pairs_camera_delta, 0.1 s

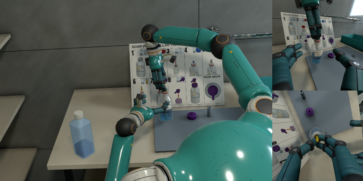R 110 -16 1689, 23 90 37, -31 43 -85, 0, tips 0 -7 145, 12 9 147, -12 2 144. L 74 45 1615, 47 -37 80, 88 17 -44, 83, tips 0 51 145, 12 -50 147, -12 -49 146. Base. Camera 1768, -7 -88 -48

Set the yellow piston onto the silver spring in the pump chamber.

R: position x=+0 y=+0 z=+0 thumb thumb_x=+0 thumb_y=-1 thumb_z=+0 index index_x=+0 index_y=+2 index_z=+0 middle middle_x=+0 middle_y=+2 middle_z=+0 | L: position x=+0 y=+0 z=+0 grip=+1 thumb thumb_x=+0 thumb_y=+1 thumb_z=+0 index index_x=+0 index_y=+0 index_z=+0 middle middle_x=+0 middle_y=+0 middle_z=+0 | base forward=+0 left=+0 turn_left=+0.0
